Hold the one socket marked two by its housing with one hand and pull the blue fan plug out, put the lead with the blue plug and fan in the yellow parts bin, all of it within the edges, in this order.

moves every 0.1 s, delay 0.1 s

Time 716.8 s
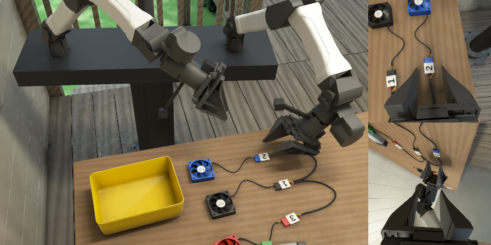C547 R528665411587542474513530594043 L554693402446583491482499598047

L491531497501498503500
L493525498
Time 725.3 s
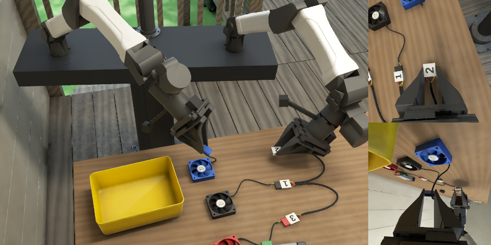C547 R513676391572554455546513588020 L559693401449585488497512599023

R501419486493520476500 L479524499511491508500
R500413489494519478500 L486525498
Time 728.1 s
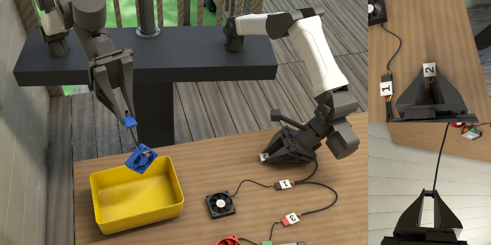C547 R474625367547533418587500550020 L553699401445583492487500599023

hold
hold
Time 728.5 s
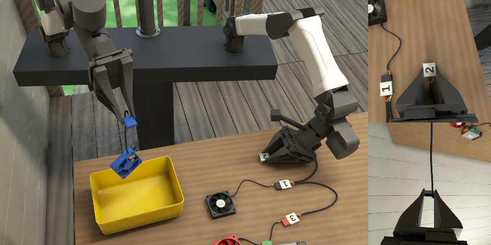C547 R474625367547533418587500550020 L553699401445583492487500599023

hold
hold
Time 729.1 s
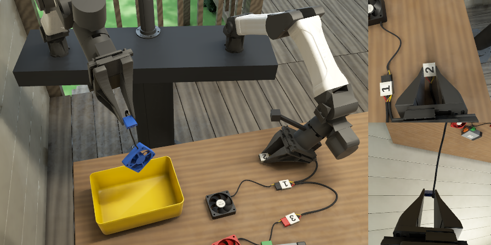C547 R474625367547533418587500550020 L553699401445583492487500599023

hold
hold
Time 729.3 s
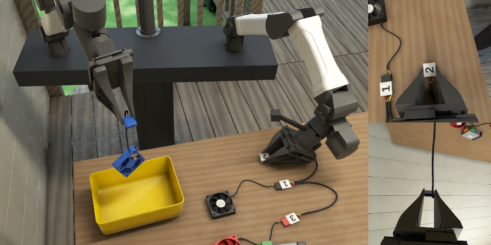C547 R474625367547533418587500550020 L553700401445583492487500599023

hold
hold
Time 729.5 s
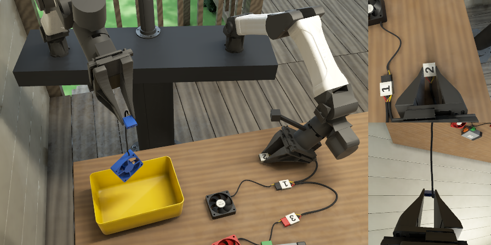C547 R474625367547533418587500550020 L553700401445583492487500599023

hold
hold
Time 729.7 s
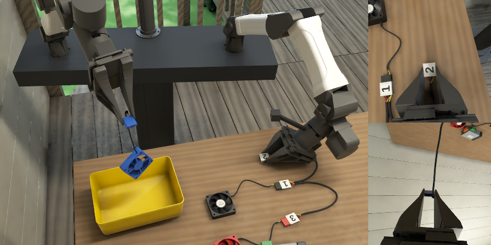C547 R474625367547533418587500550020 L553700401445583492487500599023

hold
hold
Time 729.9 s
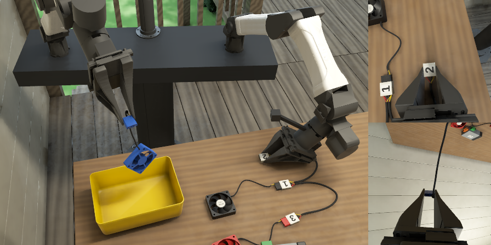C547 R474625367547533418587500550020 L553700401445583492487500599023

hold
hold
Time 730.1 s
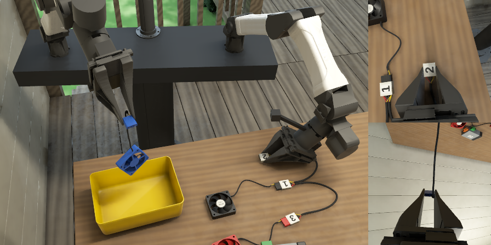C547 R474625367547533418587500550020 L553700401445583492487500599023

hold
hold
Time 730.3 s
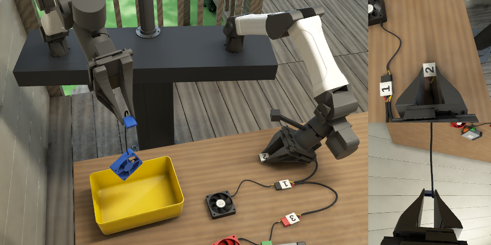C547 R474625367547533418587500550020 L553700401445583492487500599023

hold
hold
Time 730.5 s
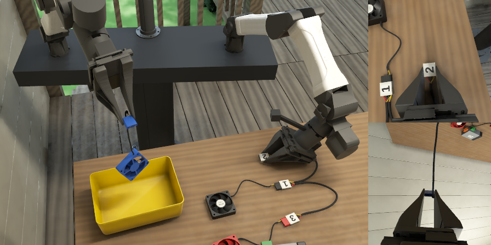C547 R474625367547533418587500550020 L553700401445583492487500599023

hold
hold
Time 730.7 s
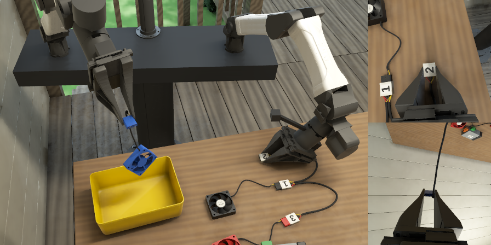C547 R474625367547533418587500550020 L553700401445583492487500599023

hold
hold
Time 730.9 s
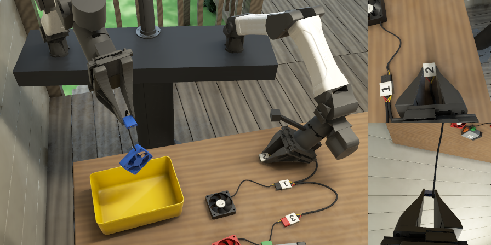C547 R474625367547533418587500550020 L553700401445583492487500599023

hold
R504510492498499500500 L493511502502500503517
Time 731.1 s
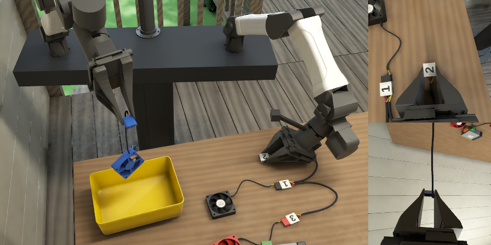C547 R474625367547533418587500550020 L553700401445583492487500599023

R511515488497497499500
R519514483493496497500
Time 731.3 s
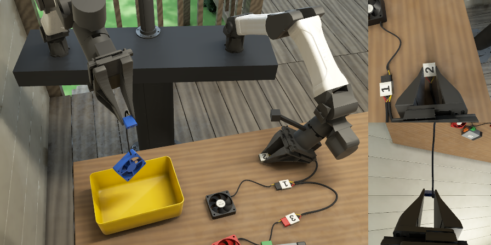C547 R474625367547533418587500550020 L553700401445583492487500599027

R526514479490495495500 L493507502
R528520476489495495500 L496491498499500502500
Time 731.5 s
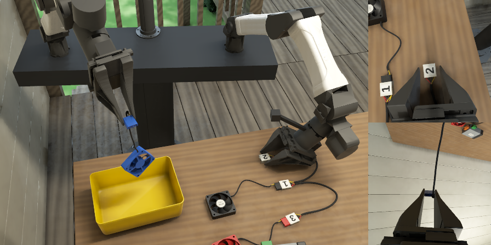C547 R475624366548530418586500550020 L553700401445583492487501599040

R527528476 L499473496497500501500
R523544481497496500500 L504465504498500499500
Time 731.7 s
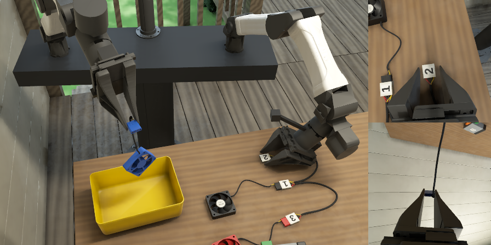C547 R477626363550526417586499551020 L553700401445583492487501599040

R518561488503497504500 L509458513499501498500
R510573493509498507500 L514447522
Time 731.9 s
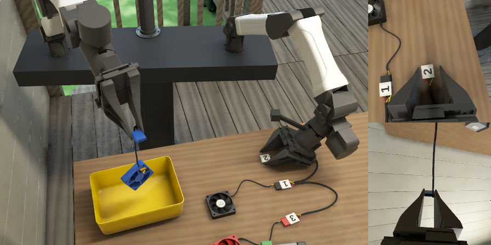C547 R480629360551523417585500552020 L553699401444583493487499599040

R500575496512500509500 L517438530498502497500
R487553500511502509500 L521439538
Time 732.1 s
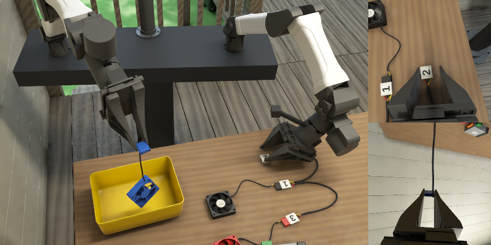C547 R481636359551526418585500552020 L554695402444583493487500599040

R473527506511504508500 L521446541501501498500
R457515512513505509500 L517458538
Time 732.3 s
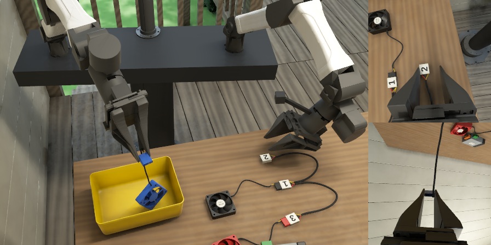C547 R481644358550531419585500552020 L556686405445583491487502599040

R444510517515507511500 L510470531
R431508520516509511500 L505481523
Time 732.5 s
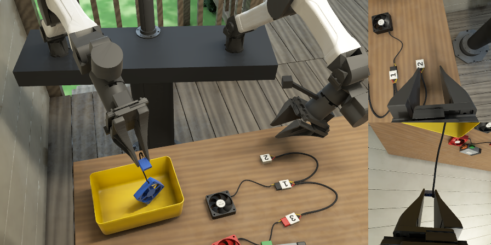C547 R479648359548537420586500551020 L560679410446584490486502599040

R425504522515510511500
R429503520510509508500
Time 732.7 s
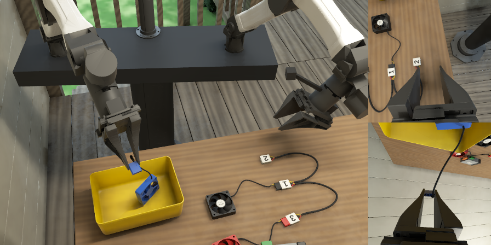C547 R471653361543546422588499548020 L561677413446583492486501599040

R439508516507508506500
R455528512508504506500
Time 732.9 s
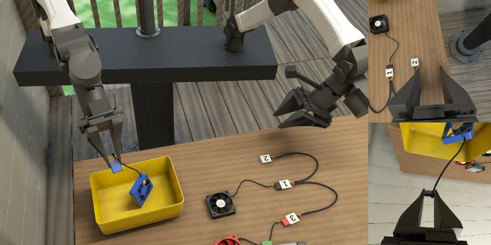C547 R461654363537553424590500544020 L561676414445583493487500599040

R474547506511500507500
R500555498512495509500
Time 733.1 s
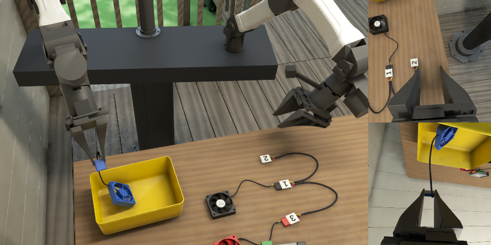C547 R453658366533558425591500541020 L561676414445583493487500599040

R522560493512490510500
R535570489513488510500
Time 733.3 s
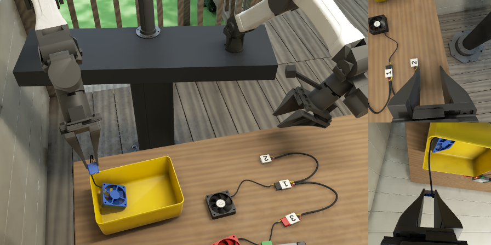C547 R451662366532560427592501540020 L561676414445583493487500599040

R540574491513487510500 L502492506
R538571495510488508500
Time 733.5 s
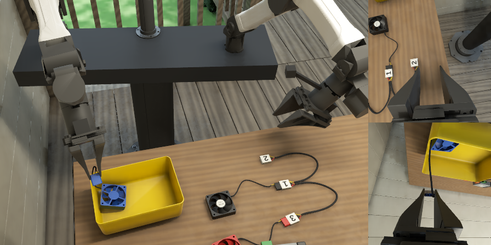C547 R454668361532563429590503543020 L560676414445583493488500599040

R531564494506490506500
R518562499506493505500
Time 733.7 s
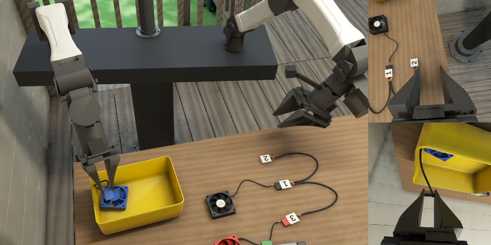C547 R460677359533566433588504547020 L560676414445583493488500599040

R507558501505496504500
R502546502504497503500
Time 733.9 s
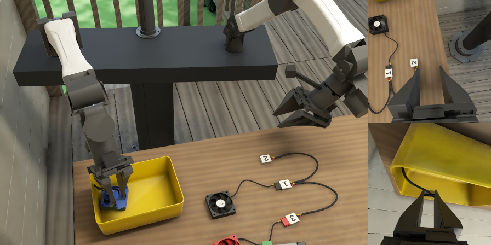C547 R464685358534569436586504551020 L560676414445583493488500599040

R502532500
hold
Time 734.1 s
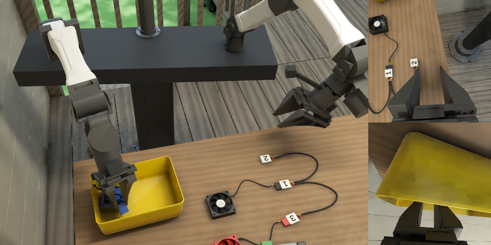C547 R464691359533571438586504551020 L560676414445583493488500599040

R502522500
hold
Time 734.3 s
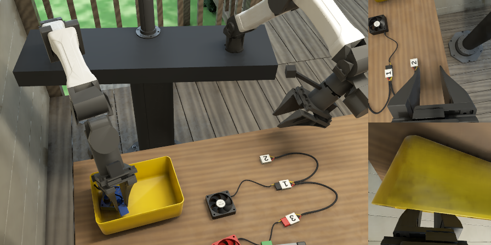C547 R464692358534571438586504551020 L560676414445583493488500599040

R501522502
hold
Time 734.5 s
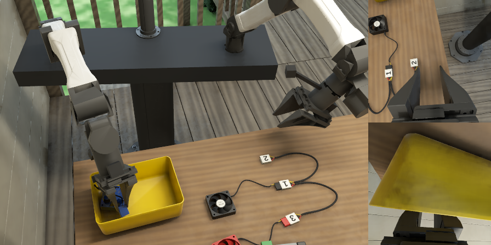C547 R465692358534570437586504551020 L560676414445583493488500599040

hold
R501520502502498501514
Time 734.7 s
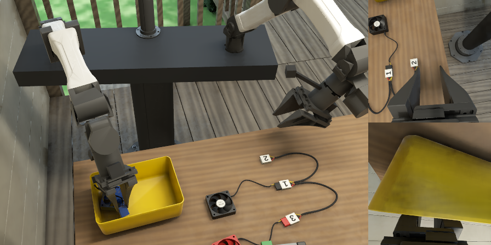C547 R464693358534570438586504551020 L560676414445583493487500599040

hold
hold
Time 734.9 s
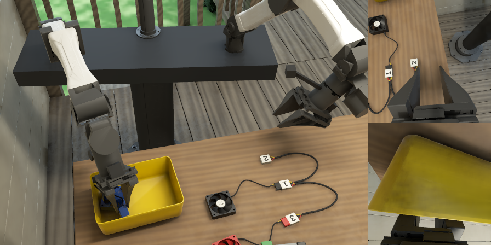C547 R464693358534570438586504551033 L560676414445583493487500599040

hold
hold
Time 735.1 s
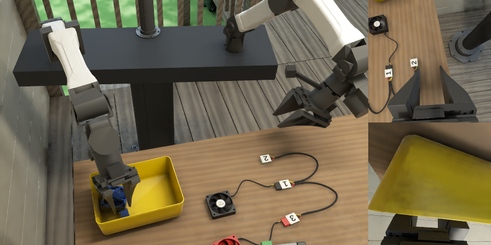C547 R464693358534570438586504551034 L560676414445583493487500599040

hold
R501516503
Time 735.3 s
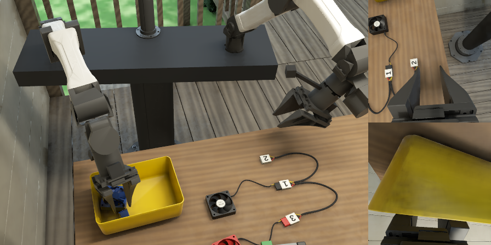C547 R464693358534570438586504551034 L560676414445583493487500599040

R499498505501498501500
R497478508
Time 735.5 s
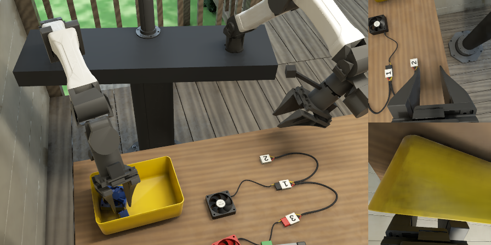C547 R464693358534570438586504551034 L560676414445583493487500599040

R495464511
R493450514500498500500
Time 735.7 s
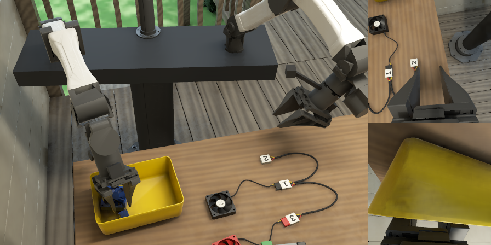C547 R464693358533571438586504551034 L560676414445583493487500599040

R490434517
R488420520
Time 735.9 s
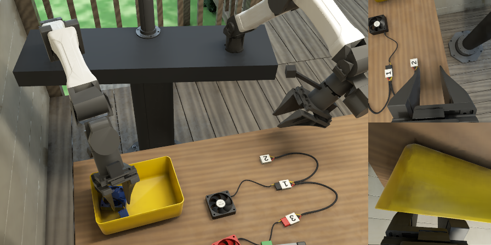C547 R463691360533573440586504551034 L560676414445583493487500599040

R486415524
R484418527
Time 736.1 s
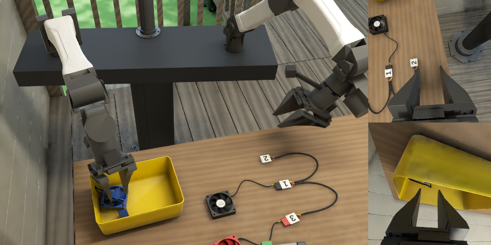C547 R462682363533572440586504552034 L560676414445583493487500599040

R482429531
R481442532
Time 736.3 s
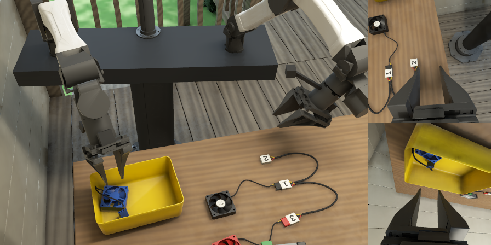C547 R461670365534570437585504552034 L560676414445583493487500599040

R482458529
R484470524
